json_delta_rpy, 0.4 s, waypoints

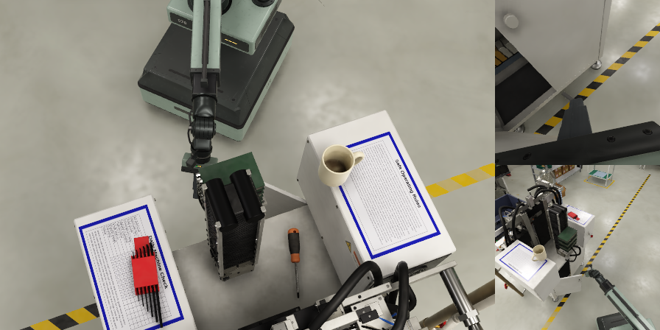R 711 272 514, 54 13 -83, 26 -97 1, 0. Camera 1325 687 2514, -36 -14 -92, -42 91 2

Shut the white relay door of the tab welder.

{"arm": {"position": {"x": -91.7, "y": 21.4, "z": -11.6}, "rotation": {"roll": -10.1, "pitch": 4.2, "yaw": 6.1}}}
